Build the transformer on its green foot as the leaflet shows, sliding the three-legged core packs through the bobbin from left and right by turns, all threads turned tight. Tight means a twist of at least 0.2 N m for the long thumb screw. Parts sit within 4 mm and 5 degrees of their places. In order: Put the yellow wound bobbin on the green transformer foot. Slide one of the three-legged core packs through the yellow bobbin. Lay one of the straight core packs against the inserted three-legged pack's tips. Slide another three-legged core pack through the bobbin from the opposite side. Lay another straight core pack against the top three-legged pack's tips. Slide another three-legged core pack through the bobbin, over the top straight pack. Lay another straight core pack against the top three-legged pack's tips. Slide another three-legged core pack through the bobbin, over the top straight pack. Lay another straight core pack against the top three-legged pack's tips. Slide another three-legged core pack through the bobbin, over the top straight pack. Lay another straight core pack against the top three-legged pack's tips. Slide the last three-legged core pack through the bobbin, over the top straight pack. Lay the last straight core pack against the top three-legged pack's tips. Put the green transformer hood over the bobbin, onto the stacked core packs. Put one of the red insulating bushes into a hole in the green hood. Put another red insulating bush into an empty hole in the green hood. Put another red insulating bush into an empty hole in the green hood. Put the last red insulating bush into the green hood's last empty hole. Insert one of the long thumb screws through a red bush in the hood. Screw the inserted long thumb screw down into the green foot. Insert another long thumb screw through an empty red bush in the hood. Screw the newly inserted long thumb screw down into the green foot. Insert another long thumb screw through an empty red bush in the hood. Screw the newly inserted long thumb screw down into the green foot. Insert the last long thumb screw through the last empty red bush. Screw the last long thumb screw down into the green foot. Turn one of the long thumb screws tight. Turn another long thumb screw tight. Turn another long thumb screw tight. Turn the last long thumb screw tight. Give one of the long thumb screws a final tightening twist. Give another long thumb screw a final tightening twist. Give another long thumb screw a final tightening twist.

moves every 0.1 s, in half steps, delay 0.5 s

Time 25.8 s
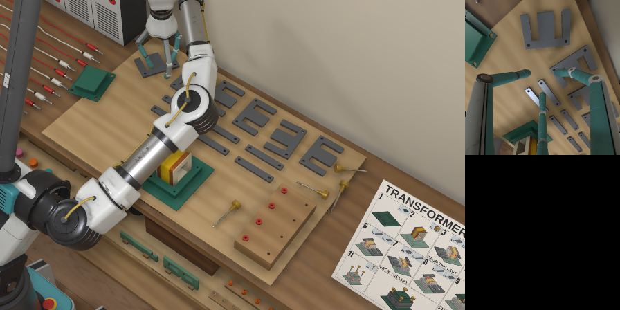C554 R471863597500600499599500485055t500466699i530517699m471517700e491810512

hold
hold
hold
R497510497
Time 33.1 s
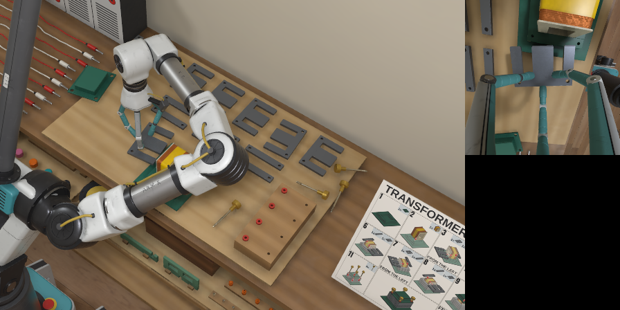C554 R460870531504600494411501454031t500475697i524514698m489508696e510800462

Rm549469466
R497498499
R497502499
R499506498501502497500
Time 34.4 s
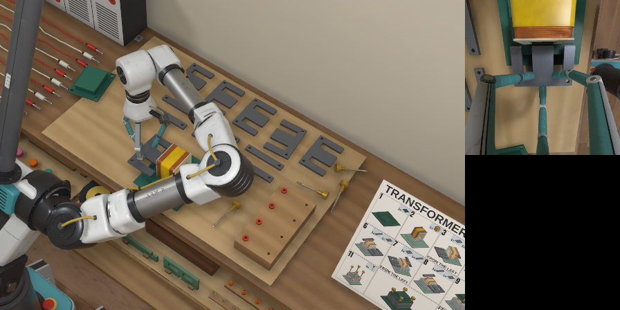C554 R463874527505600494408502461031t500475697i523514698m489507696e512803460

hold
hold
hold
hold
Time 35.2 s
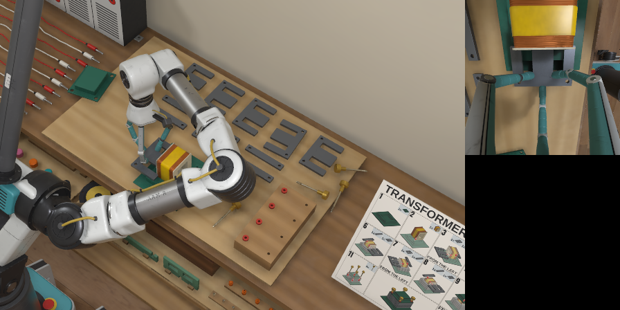C554 R465876525505600494408502461031t500475697i523514698m488507696e513804458

R528494476
R520498483503500501500t500541484i451467473m538477479
Rt500514496i482488494m514491495
R501498496t500499500i501500500m500500501
R497496497500500500500t500498500i501500500m499500500
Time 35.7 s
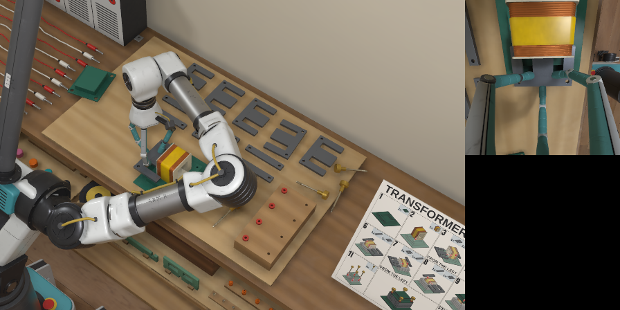C554 R468876523505600495408503461031t500475697i523514698m488507696e515806453

Rt500499500i501501500
Rt500499500i501501500m499500499
Rt500498500i502501500m499501499
hold
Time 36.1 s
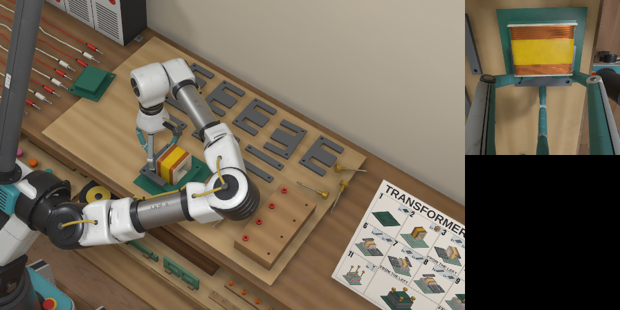C554 R471876521504600496408502461034t500473698i524515698m487508697e516809449

hold
Ri499499500
R498494501i498499500
R498484501
R496472501t500498500i501500500m497502501e496490495
R489472504503500501500t500491501i507504501m485509503
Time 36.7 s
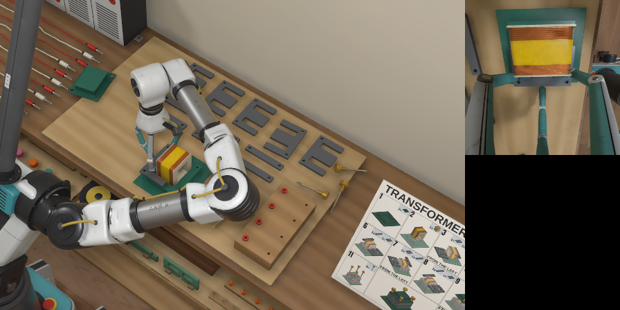C554 R471876520504600496408502461041t500469698i527516698m484509696e516809449

R479480511503500503500t500486501i512507501m479512503
R456494527506498506500t500490501
R439502544506498506500i506503500m491505500
R445514537506498504500
R467522522
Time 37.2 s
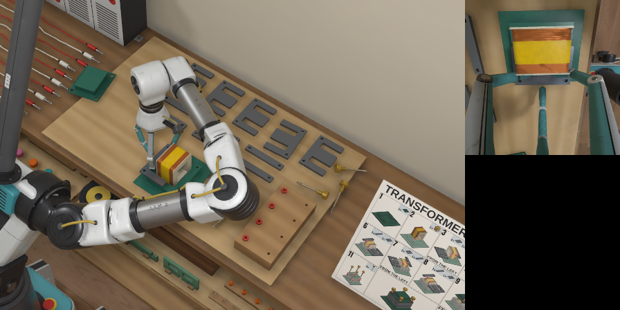C554 R471873521504600496408502461047t500466698i528516699m479512698e515807449

R487520506
R497512499
R497502499
hold
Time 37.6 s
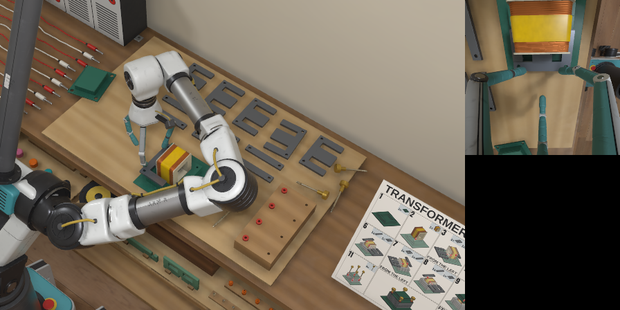C554 R462873527501600499408501460075t500456699i538522699m462522699e514805455

hold
R506498494501502502500
R515498489e507510470
R523498482
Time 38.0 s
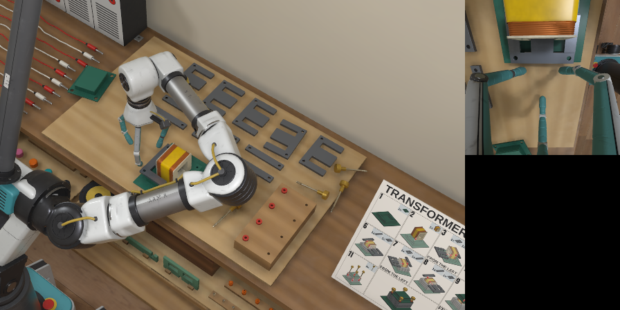C554 R461876527500600500408500460075t500456699i538522699m462522699e514806456

R527496478500498500500
R521498480t500499500
R515498487
R506498492i502499500
hold
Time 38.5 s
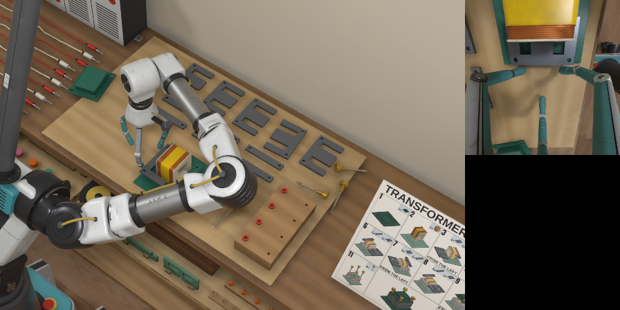C554 R463876526499600501408500461075t500456699i538523699m462522699e515807453

R499498498
hold
Rt500499501i502500501
Rt500496501i505501501m497501501
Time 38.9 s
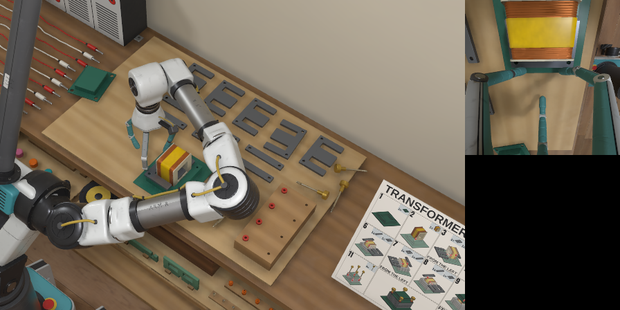C554 R467876523499600500408500460074t500456699i537523699m462522699e516809449

R491492505t500489500i510505500m492504500
R487484511500502500500t500482499i517508499m488507500
R491470522498508501500t500476499i522511499m486508500
R498462539494516500500t500481499i515509500m485509500
R510468568490530501500t500486500i510507500m485509500
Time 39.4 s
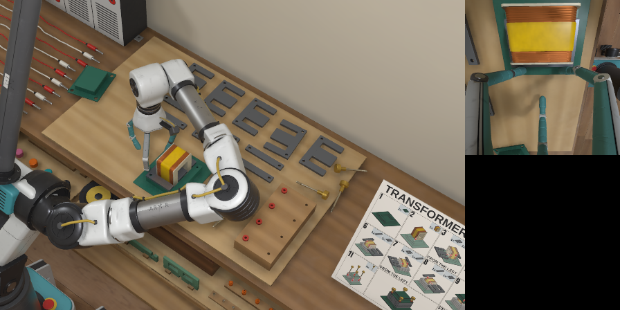C554 R467876523500600500408500460076t500456700i539522700m461522699e516809449

R517480595486542503500t500490500i509506500m485509499e477474590
R523490613483550506500m491505500
R524494616483552506500
R520502605487550504500i501501500
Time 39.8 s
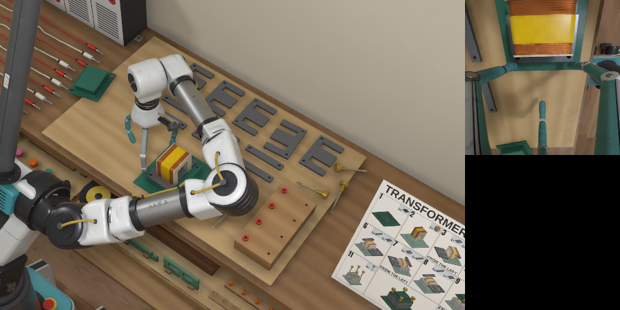C554 R466872526499600499407499464123t500429699i561534699m445532700e515806453

R519510589489542504500
R511514558494528502500
R506518530
hold
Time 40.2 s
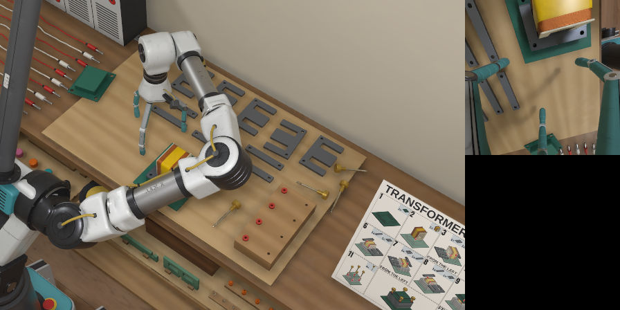C554 R470869544495599490401494491147t500420699i569540699m431540700e510802470

R498506501
R497500499500500500500
hold
hold
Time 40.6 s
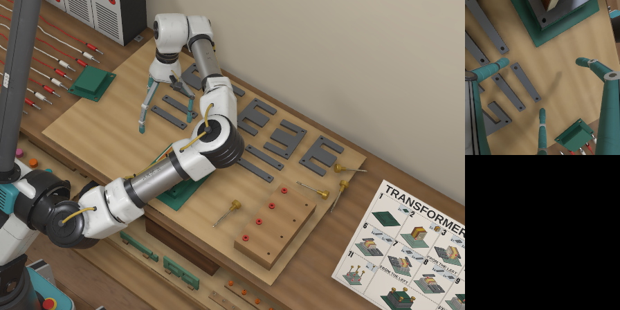C554 R472872555490598485401492511148t500420699i570540699m431540700e507803481

hold
hold
R496506501
R496514501
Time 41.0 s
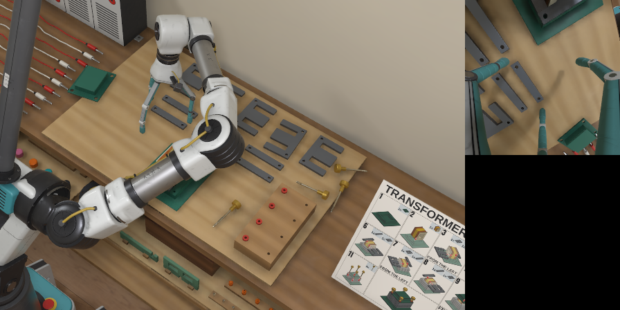C554 R472873556490598486401492511148t500420699i570540699m431540700e508804481

R496526499501500502500
R496532499
R496530499
R496524501
hold
R497504499
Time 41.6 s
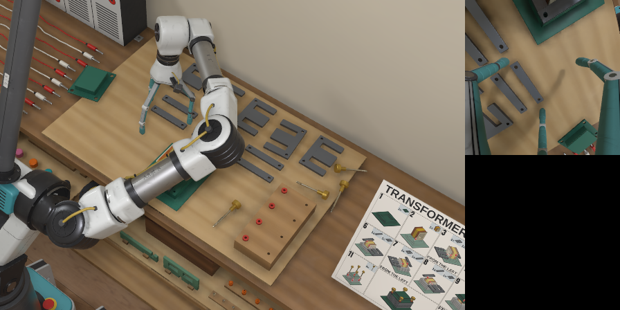C554 R472875556490598486401491511148t500420699i570540699m431540700e508805481

hold
Rt500504501i497499500m502499500
Rt500510501i492496500m507496500
Rt500513500i489494500m510494500
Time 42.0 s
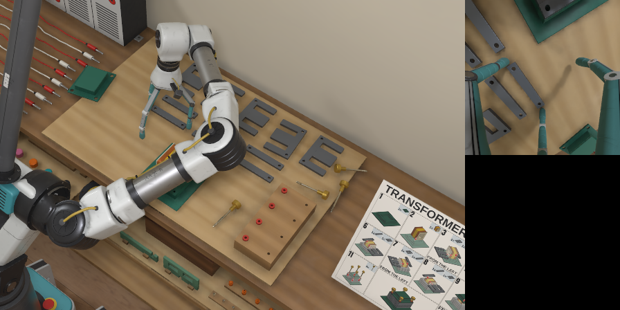C554 R472880556489598486401491511147t500420699i570540699m431540700e509807481

Rt500512500i490494500m510494500
R496500499500500500500t500501501i498498501m504496501
Rt500503501i497498501m507493502
Rm507492502
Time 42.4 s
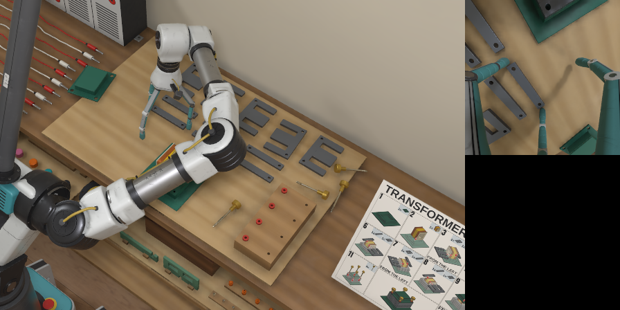C554 R472880556489598486401491511142t500422699i566539699m433539700e509807481

Rt500510500i493496500m511491501
hold
hold
hold
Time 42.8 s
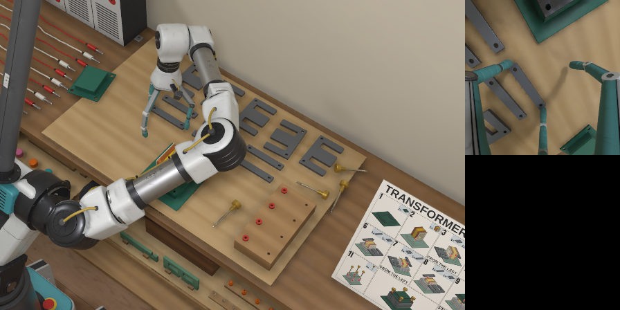C554 R472880556490599486401491511131t500426699i559534700m436539699e509807481

Rt500508501m509489501
R497496499
R498484501
R498464501e494486500
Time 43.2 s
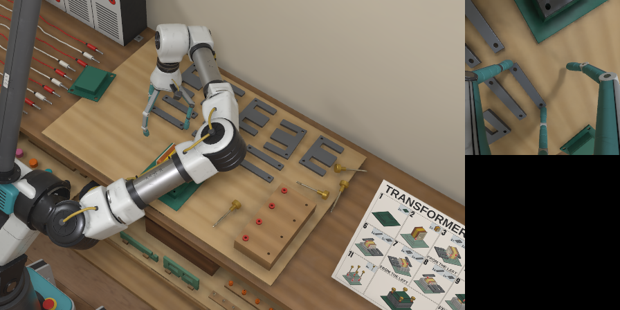C554 R472880556490599486401491511125t500428699i552530700m437539699e509807481

R498430501e488472496
R497400497e482462496
R500378494500494500500e477456495
R505374484500486500500e482462489
R518394458500468500500m508488501e494474475
R532428432499448498500e511492456
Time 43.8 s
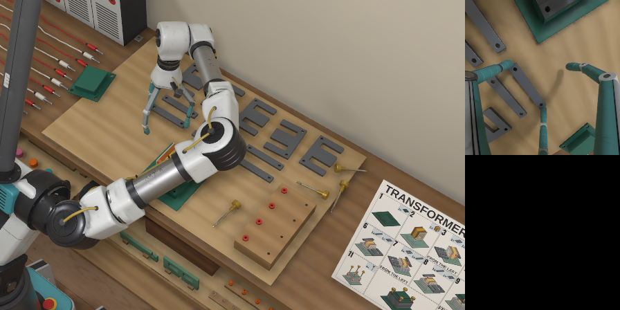C554 R472875556489598486401491511125t500428699i552530700m437539699e508805481

R542460412497432499500e523506442
R547482402497426499500e532520430
R547494400498422501500e532524424
R549498399498422501500
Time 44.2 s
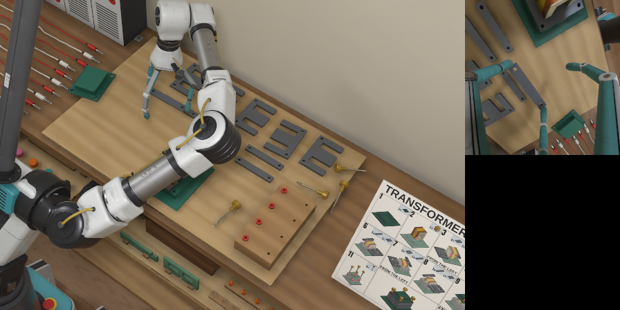C554 R473855553490598486400491503125t500428699i552530700m437539699e505797478

R548496398497422499500
R548496398497422499500
R546496398497422499500e518526401
R546498398497422499500e506514391
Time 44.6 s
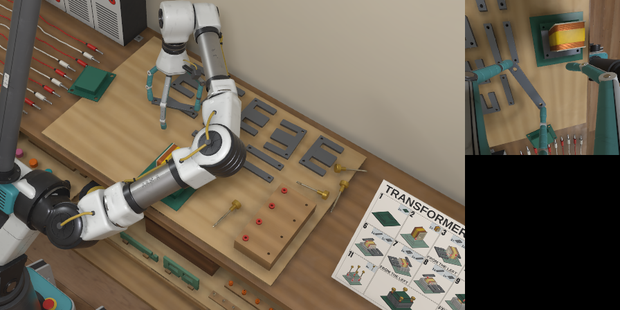C554 R482851537497598482408491462125t500427699i552530700m437539699e509799466

R546496398497422499500e496508379
R547504400497424499500e493518378
R539532415498434501500e503548396
R530562433500448500500e513574418
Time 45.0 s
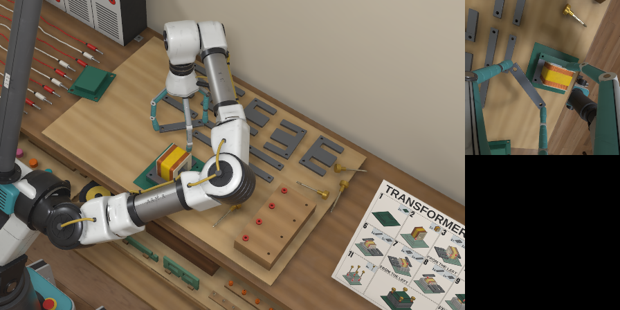C554 R492851519506598482435490424125t500427699i552530700m437539699e514804451

R515592461500468500500e516576448
R503602484e515564468
R490584501e509536489
R484556508e507522502
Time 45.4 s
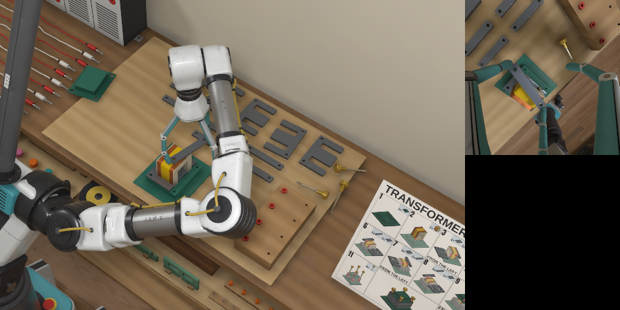C554 R501852502514598486474490404125t500427699i552530700m437539699e513807430

R486526509500500500500e504508505
hold
R494500502
hold
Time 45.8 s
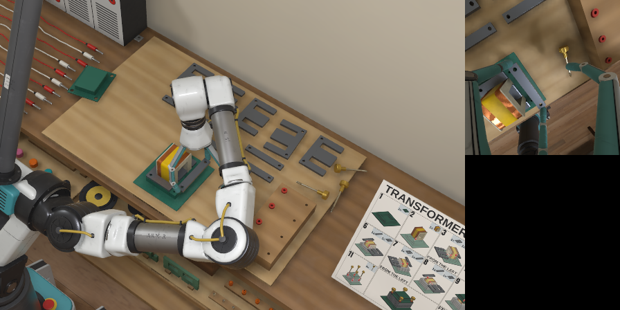C554 R503869498516598488488490401125t500427699i552530700m437539699e515817423

hold
R492496503
R489496506499500498500
R482498508
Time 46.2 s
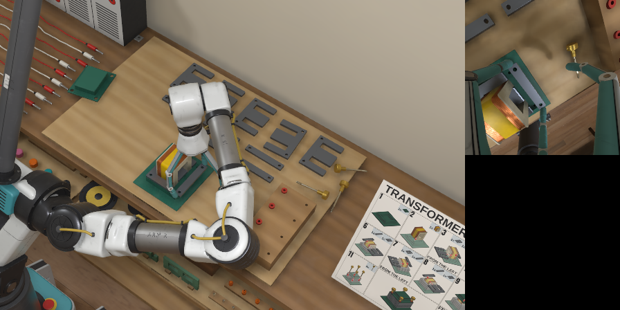C554 R501873499516598488488490401125t500427699i552530700m437539699e516818424

R480500511501500496500
R482500508
R487502506t500507501m506491501
Rt500502500m502497500
Rt500499500i501500500m499500500
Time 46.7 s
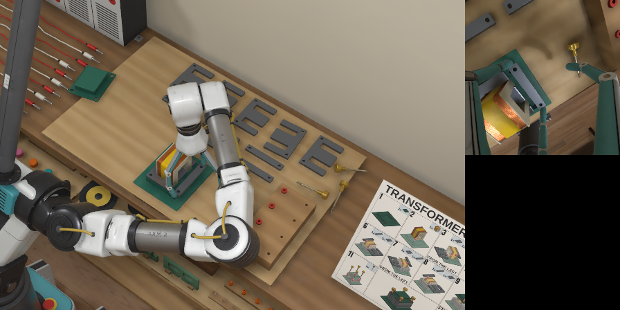C554 R500873499516598488488489401125t500427699i552530700m437539699e516817426

Rt500499500i501501500m499501500
Rt500498500i502501500m499501500
Rt500498500i503502500m498501500
Rt500495500i507504500m495502500
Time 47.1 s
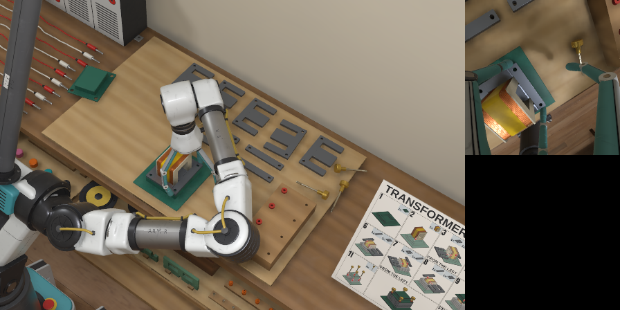C554 R498874501518598488488490401125t500427699i552530700m436539699e516816427

Rt500493500i515509499m492503500
Rt500496500m495501500
Ri509505499m499499500
Rt500501501m502498501
hold
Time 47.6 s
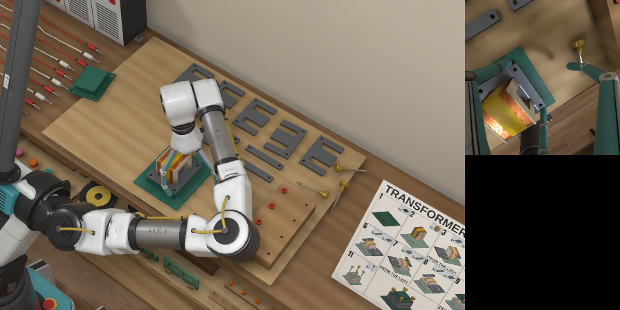C554 R498874501518598488488490401131t500424699i555531700m434541699e516816427

hold
Rm501499500
hold
hold
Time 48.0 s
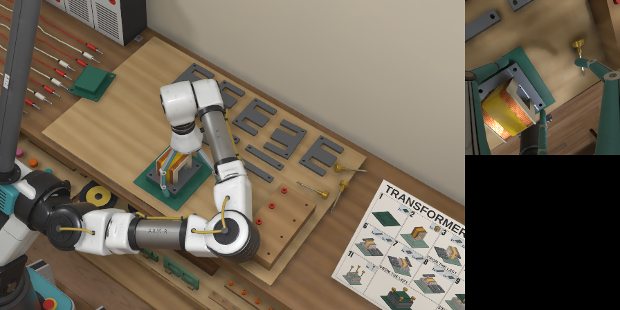C554 R498874501517598488488490401149t500419699i569540699m429541700e516816427

R499484498t500505500i494497501m503498500
R503468495t500511500i489494501m508495500
R503434495t500511500i489494500m510495500
R502406499500502500500t500511500i491495500m510495500
R505390515500506500500t500511500i491495500m510494500e488456521
R513392532501514502500t500511500i490494500m510494500e484444533
R529422562501526504500t500511500i490494500m510494500e487448551
